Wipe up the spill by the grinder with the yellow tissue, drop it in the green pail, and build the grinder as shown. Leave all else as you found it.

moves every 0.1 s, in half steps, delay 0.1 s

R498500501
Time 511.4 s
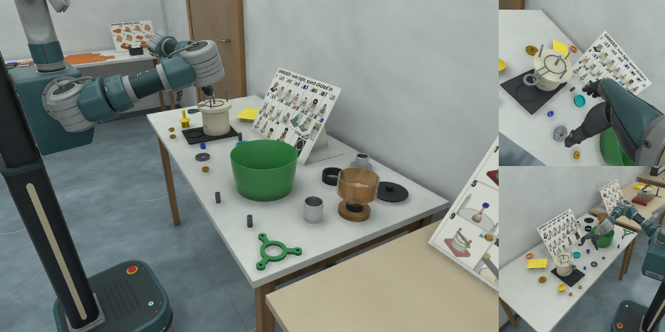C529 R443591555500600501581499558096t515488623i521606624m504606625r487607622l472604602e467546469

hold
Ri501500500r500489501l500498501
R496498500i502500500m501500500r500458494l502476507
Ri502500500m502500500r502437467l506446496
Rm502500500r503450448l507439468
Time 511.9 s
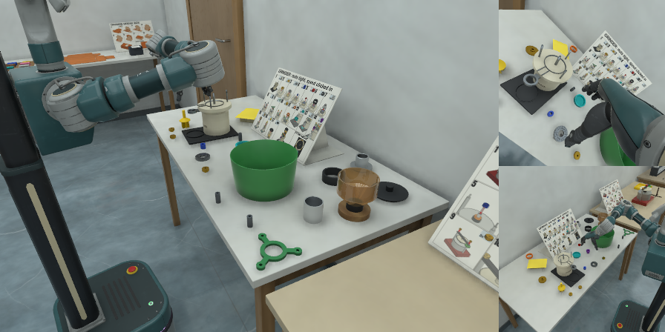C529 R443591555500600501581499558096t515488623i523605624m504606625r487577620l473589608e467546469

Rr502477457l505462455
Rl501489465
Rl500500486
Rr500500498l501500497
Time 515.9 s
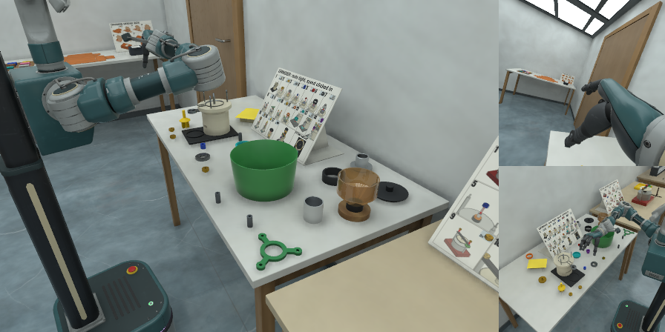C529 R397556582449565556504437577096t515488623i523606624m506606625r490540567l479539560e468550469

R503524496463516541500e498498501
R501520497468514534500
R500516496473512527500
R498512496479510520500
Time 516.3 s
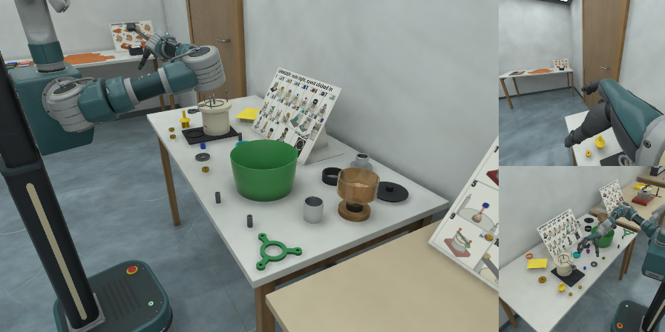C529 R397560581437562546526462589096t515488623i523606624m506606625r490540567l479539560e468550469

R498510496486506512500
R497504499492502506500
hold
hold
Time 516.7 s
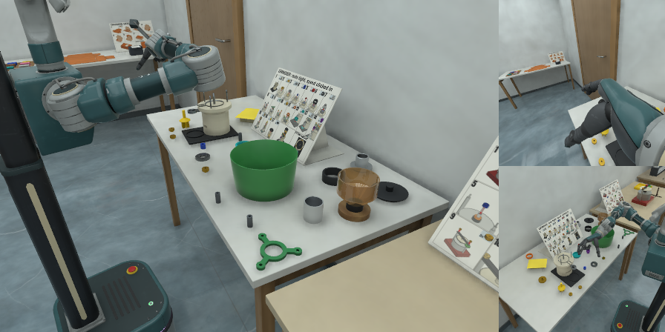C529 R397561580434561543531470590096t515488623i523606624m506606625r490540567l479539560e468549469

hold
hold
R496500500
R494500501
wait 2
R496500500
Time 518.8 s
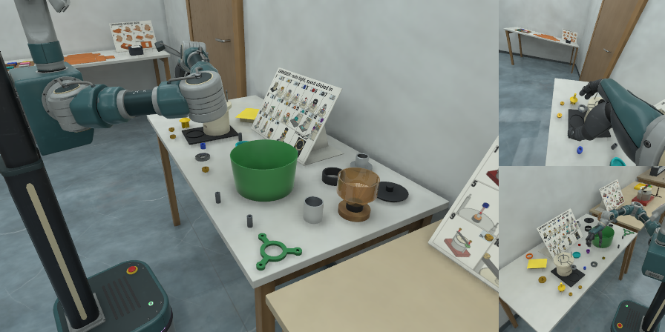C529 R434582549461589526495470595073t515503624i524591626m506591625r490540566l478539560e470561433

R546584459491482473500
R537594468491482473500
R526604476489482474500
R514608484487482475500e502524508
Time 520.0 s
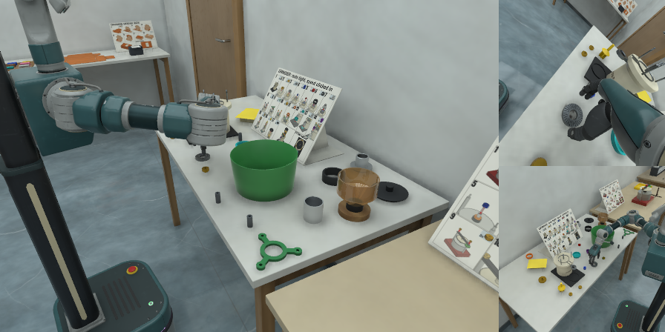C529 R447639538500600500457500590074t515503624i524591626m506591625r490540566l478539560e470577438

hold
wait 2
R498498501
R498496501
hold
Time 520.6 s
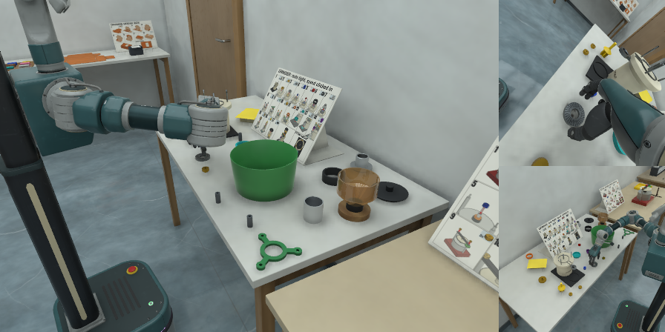C529 R447639538500600500457500590074t515503624i524591626m506591625r490540566l478539560e470577438

R498498501
hold
hold
R502512504e500500504
R505526506t500503500i500498500m500497500
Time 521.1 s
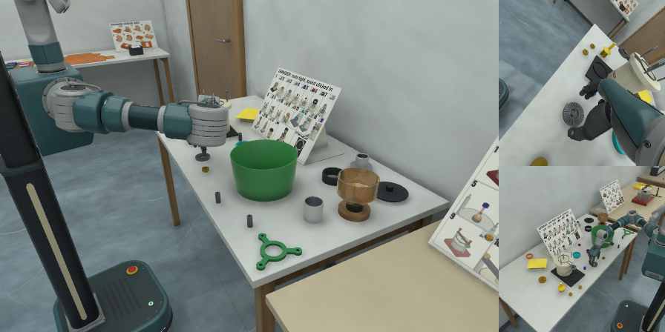C529 R447639539500600500457500590074t515503624i524591626m506591625r490540566l478539560e470576438

R504532504t500505500i500499500m500498500
R500530500t500515500i500494500m500493499r500501498l501500498
R497522499t500501500i500501500m500499500r500500499l501500500
R498516501500500500500i500499500r500500501
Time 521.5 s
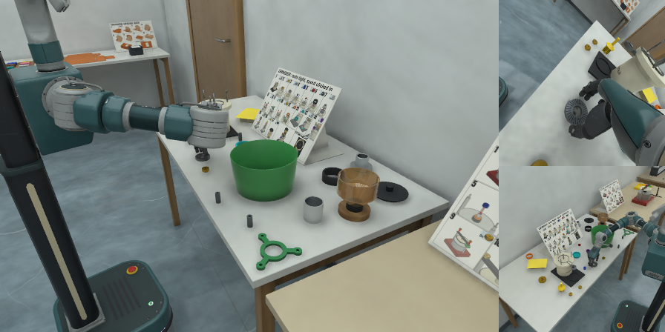C529 R448645539500600500457500590059t515512624i524588626m506586625r490540565l479539559e470579439

R498508501r500500501
hold
R497502499
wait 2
R497504499
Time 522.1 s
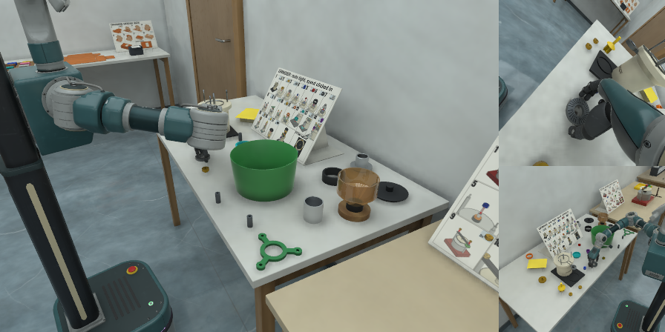C529 R448646539500600501457499590066t515506624i524588626m506587625r490540566l479539560e470580439

R497508499
hold
Rm501502501
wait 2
Rt500506500i500496500m500495501
hold
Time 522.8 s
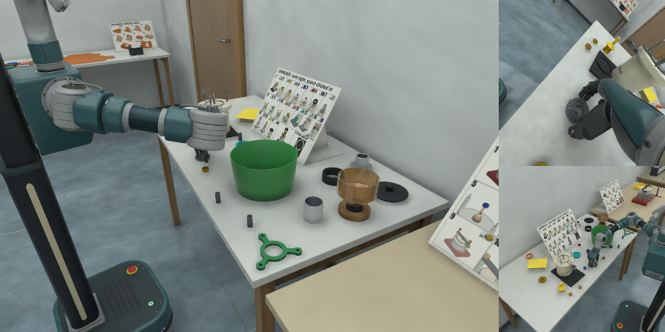C529 R448646540500600502457498590065t515507624i524588626m506587625r490540566l479539560e470580439

Ri500496500
Rt500505500i500495500m500495500
Rt499500500m500495500
Ri500495500
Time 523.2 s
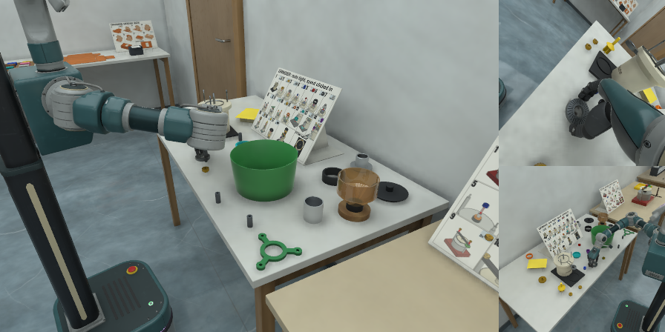C529 R448646540500600502457498590058t515511624i524583626m506585625r490540566l479539560e470580439

Rt500499500i500495500m500495500
Rm500495500
Ri500495500
Rm500495500
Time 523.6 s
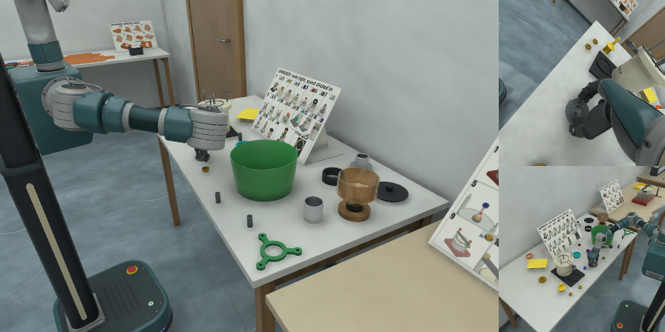C529 R448646540500600502457498590055t515510624i524581626m506579625r490540566l479539560e470580439

Ri500495500m500500501
Ri500495500m500501500
Ri500495500m500501500
Ri500494500
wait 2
R498508496t500509499i499496499m500497499r500500499l500500499
Rt501517499i499492499m500493499r500500497l500500497
Rt501523497i499488498m500490498
Ri499487498m500490498r500500497l501500497
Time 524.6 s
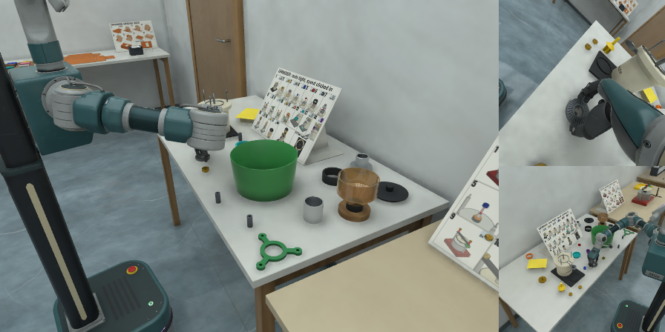C529 R448646540499600501457498590052t515513624i524580625m506579625r490540564l479539558e470580439

Rt501521497i499485498m499488498r500500497l501501498
Rt501522497l501501498
Rr500500497l500500498
hold
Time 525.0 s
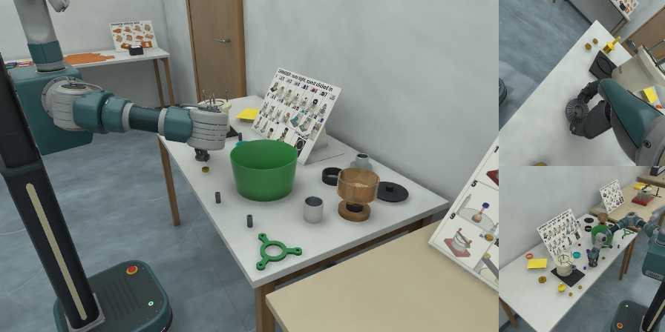C529 R448646540500600501457499590050t515513624i524579625m506578625r490540561l479540555e470580439

Ri498487498r500501497l500500498
hold
hold
Rr500501498l500501498
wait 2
R499486498497506499500r499501499l500501499
R504464503497514499500
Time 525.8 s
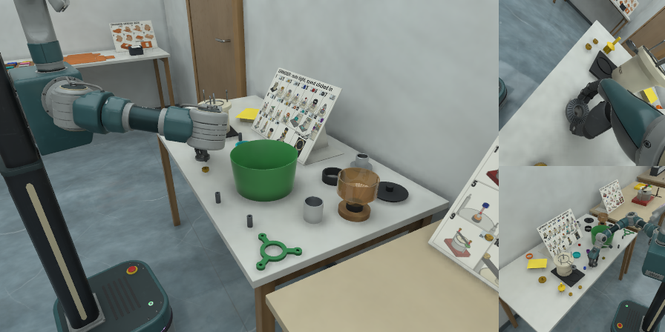C529 R448646540500600501457499590050t515513624i524579625m506578625r490542556l478541551e470580439

R514450522499534498500
R524452539499554498500
R532462553499562498500e506476530
R538474557501564497500e505484545
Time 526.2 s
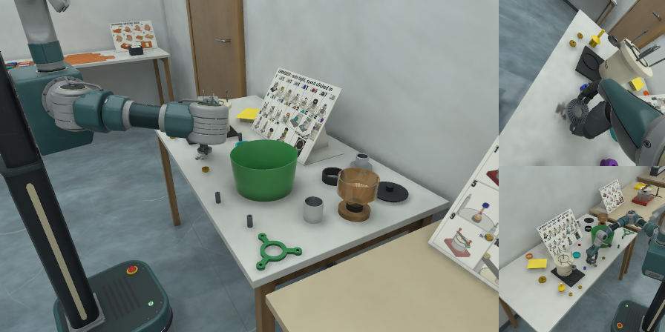C529 R452638545500600500485500599050t515512624i523578625m505578625r490542556l478542551e471574443

R539486559501564497500
R540492561501564497500
R539504559499564498500
R533518553499562498500
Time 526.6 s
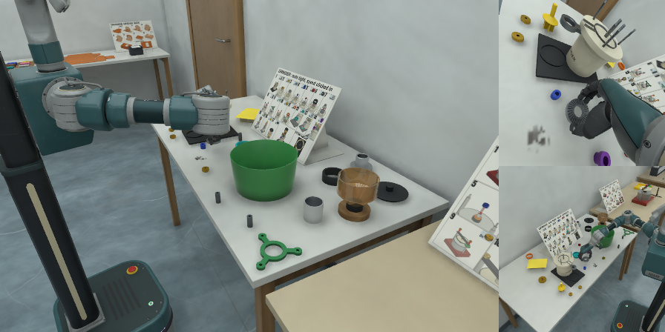C529 R460635556500600500525500597050t515512624i523578625m505578625r490542556l478542551e471574451

R522532534501546497500
R507538514501528497500
R501528502
hold
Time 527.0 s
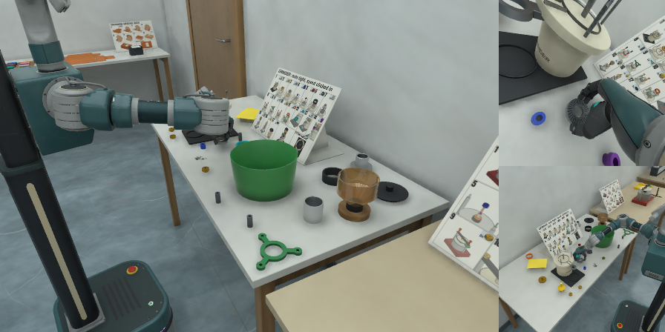C529 R465642563500600500556500583050t515512624i523578625m505578625r490542556l478542551e470580462

R497500499500500500500
Rt500523496m501490497r500501500
R497500499
R497508499
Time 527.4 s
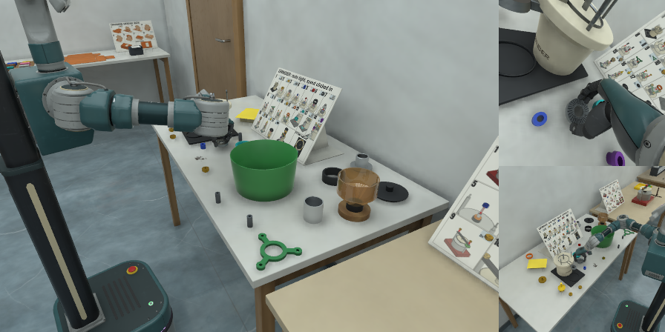C529 R465642563500600500556500583050t514512624i524578625m506578625r490543556l478542550e470581462

R496518500e499504503
R496518500
R496512500
R497510499
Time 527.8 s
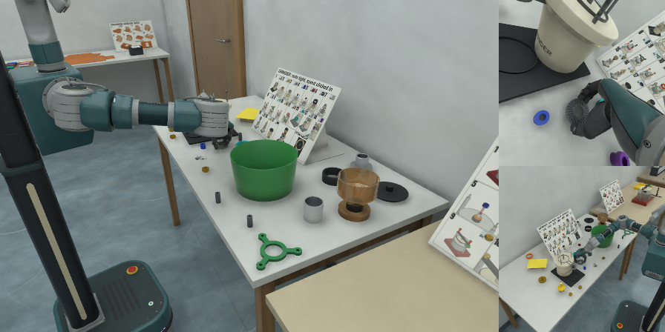C529 R465645563500600500556500583050t514512624i524578625m507578625r490543556l478542550e470582462

R497510499
Rt503523496
Ri499489499
hold
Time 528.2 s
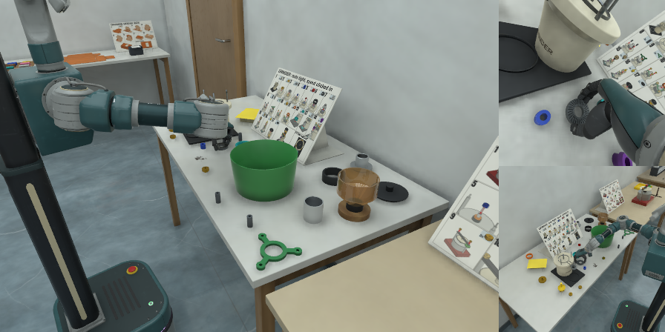C529 R465646563500600501556499583050t514512624i524578625m507578625r490543556l478542550e469582462

hold
R497508499t501512499i499494500m500495499
Rt499500500i499500500m500499500
Rt500499500i500501500m500501500
Rt500499500i500502500m500502500
Rt500499500i500504500m500503500
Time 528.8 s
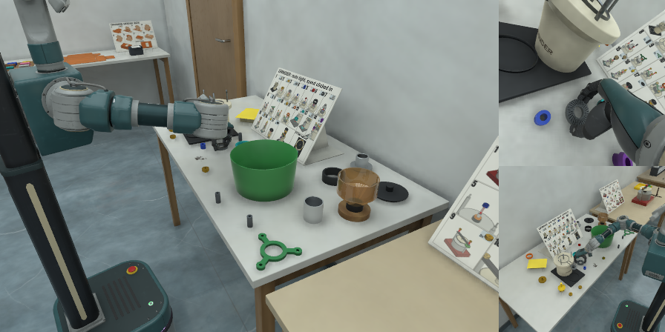C529 R465646563500600501556499583054t514509624i523577625m507578625r490543556l478542550e469582462

Rt500499500i500505500m500504500
Rt501495500i500512500m500510500r500498503l500499503
Ri500513501m500511501r500497504
Rt501497500i501514500m500510500r500498506l501498506
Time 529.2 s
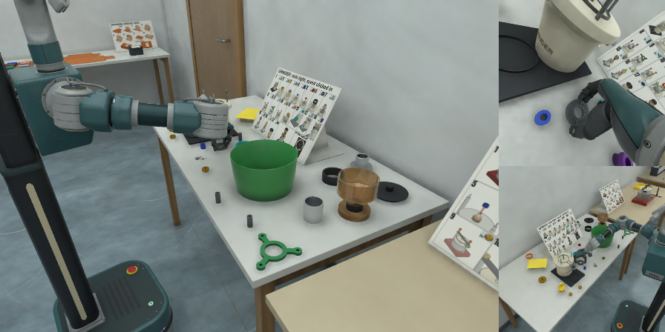C529 R465646563500600501556499583062t514506624i523582625m506584625r490542558l478541552e469582462

Rt501501500i501511500m500507501l500499503
Rl501498503
R499506498i500503500r500500502l501499503
R499504498t500502500m500502501r500500504l501500503
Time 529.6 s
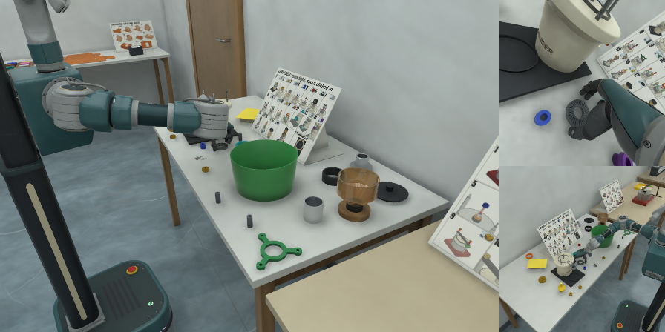C529 R465646563500600501556499583071t515505624i524594625m506589625r490540562l478539557e469582462

Rt500509500i499495500m500496500r500500502l500500501
R499498498t500515500i499491501m500493500r500501498l500501498
R497484499t501517499i499490501m499491500r500500497l501500497
R497468499t501511499l501500498
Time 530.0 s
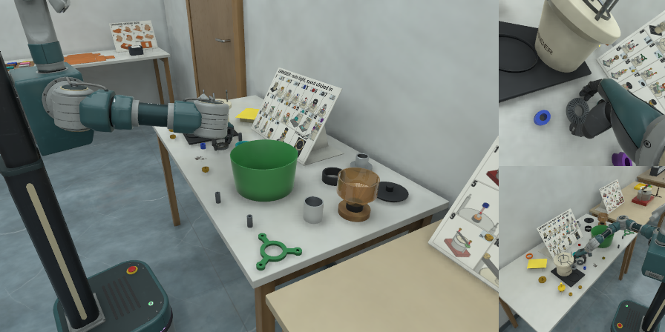C529 R465645563500600500556500583053t515517625i523587626m506584625r490541563l479540557e470582462

R497452499t500499500i500499500m500499500r500499501l501500501
R496452500t499486500i501503499m500506500r500500502l500500502
R496460502t499484500i501504499m500508500r500500502l500500503
R498476501r500500502
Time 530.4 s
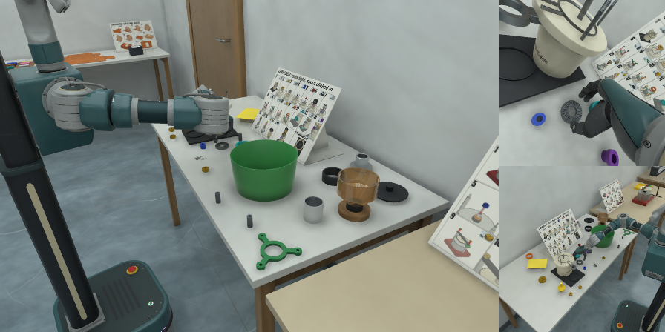C529 R465637563500600500556500583057t515513624i523586626m506585625r490540564l479539558e470578461

R498488501t500495500r500500502
Re501490502
hold
hold
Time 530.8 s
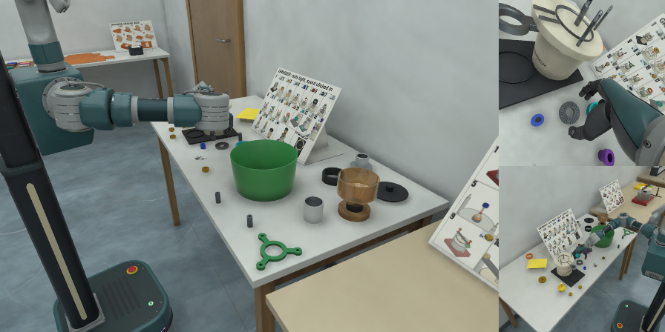C529 R465635563500600500556500583068t515505624i524588625m506588625r490540566l479539559e470576462

hold
R497498499
R497492499e499496498
R498482501e499486503
R498472501e500474500
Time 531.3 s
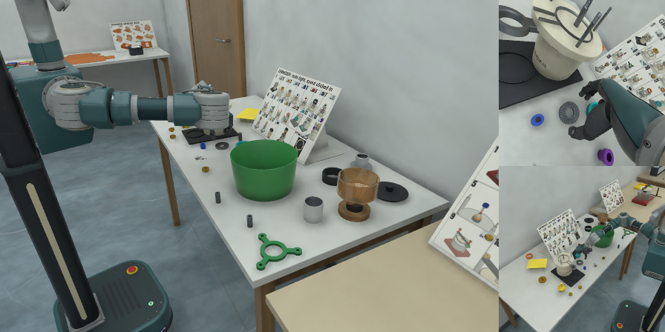C529 R465633563500600500556500583068t515505624i524588625m506588625r490540566l479539559e470574462

R498466501e500466500
R498454501e499458498
R497450499e500454500
R497444499e501452497
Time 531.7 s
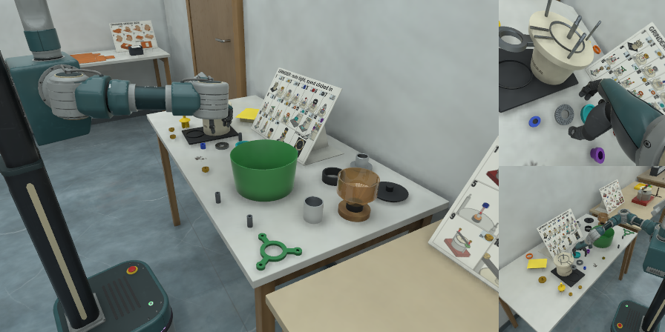C529 R465624563500600500556500583068t515505624i524588625m506588625r490540566l479539559e470566462

R497448499e500454500
R498452501e500456500
R496458502e500458500
R496456502e500458500
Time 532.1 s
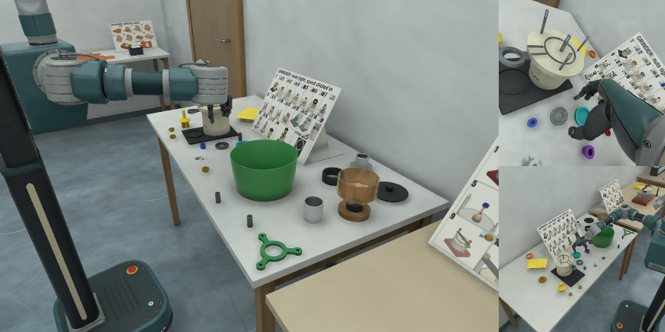C529 R465615563500600500556500583068t515505624i524588625m506588625r490540566l479539559e470558461

R497454499e500456500
R497456499e500458500
R498460501e500460500
R496462502e500462500
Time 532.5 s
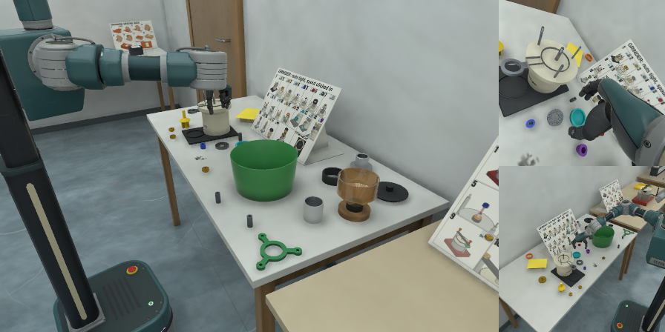C529 R465605563500600500556500583068t515505624i524588625m506588625r490540566l479539559e470547461

R496462502e500462500
R497460499e500462500
R497460499e499462498
R497456499e500460500
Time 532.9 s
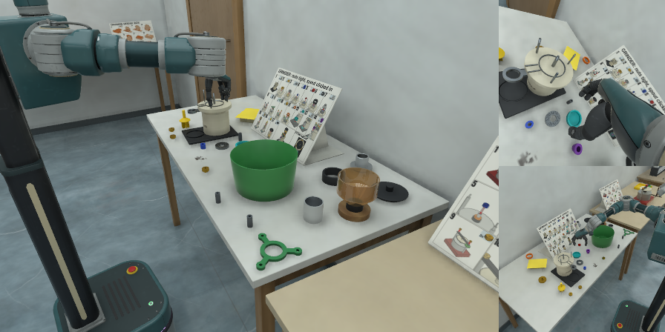C529 R465597563500600500556500583068t515505624i524588625m506588625r490540566l479539559e470538461

R496462502e500462500
R498460501e500462500
R497462499e500464500
R497464499e500466500
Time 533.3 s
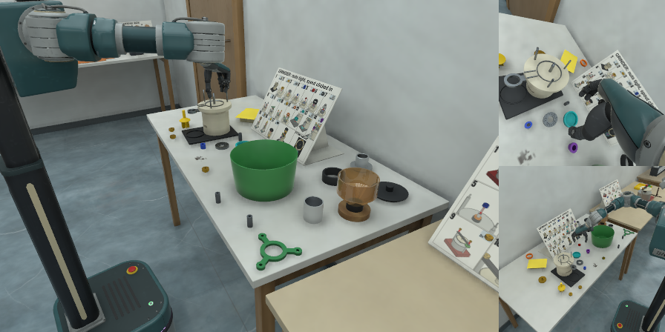C529 R465588563500600500556500583068t515505624i524588625m506588625r490540566l479539559e471530461

R496468500e500468500
R496466502e500468500
R496466502e500468500
R498464501e500468500
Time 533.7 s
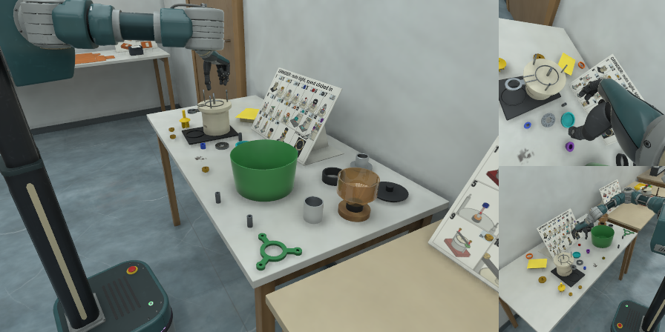C529 R465582563500600500556500583068t515505624i524588625m506588625r490540566l479539559e471525461

R497468499e499468498
R497462499e499464498
R496456500e500458500
R496456502e500458500
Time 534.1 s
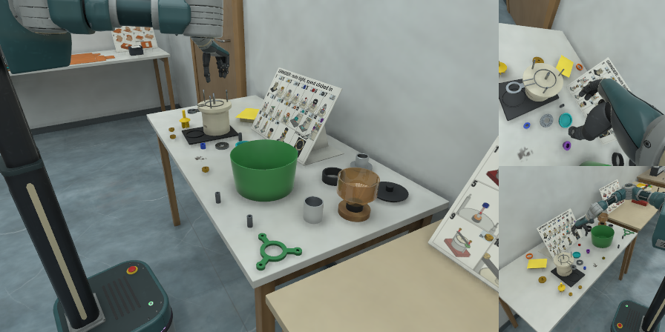C529 R465573563500600500556500583068t515505624i524588625m506588625r490540566l479539559e470515461

R496466502e500462500
R498474501e499468503
R497484499
hold
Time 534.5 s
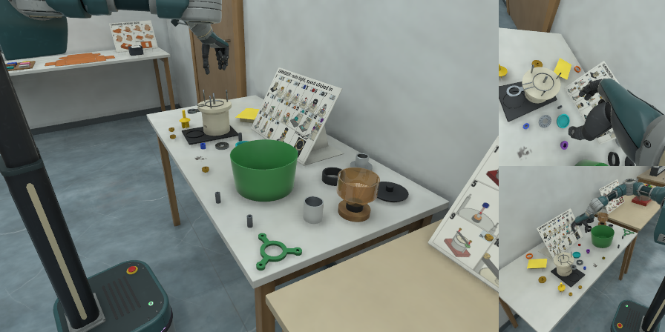C529 R465568563500600500556500583068t515505624i524588625m506588625r490540566l479539559e470509462

hold
hold
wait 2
B502502499
B506508497
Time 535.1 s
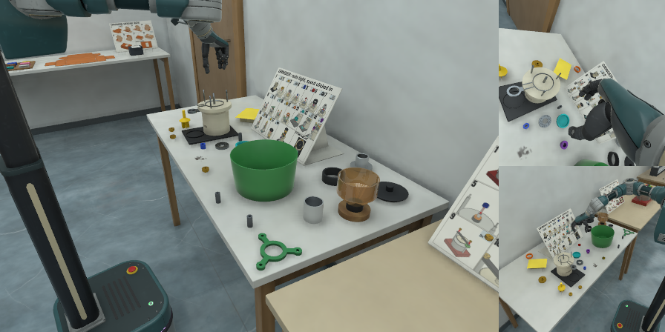C529 R465568563500600500556500583068t515505624i524588625m506588625r490540566l479539559e470509461

B512517494
B519526491
B525534489
B531541486
